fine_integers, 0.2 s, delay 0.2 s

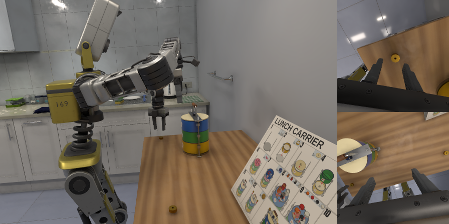R 398 -175 302, 9 -2 -100, -27 -96 0, 85. L 373 193 68, 0 0 -100, 74 -67 0, 46. Base. Camera 134 -1104 481, 22 95 -24, 97 -24 -6
39754,-17480,30246,31003,-4346,1399,8527,37258,19253,6819,-28722,-12659,17,4608,0,0,0

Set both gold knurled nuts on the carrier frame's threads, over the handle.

32583,-26002,28454,30879,-5734,190,8527,37760,18656,4155,-28740,-12693,-61,4608,-2,3,-3
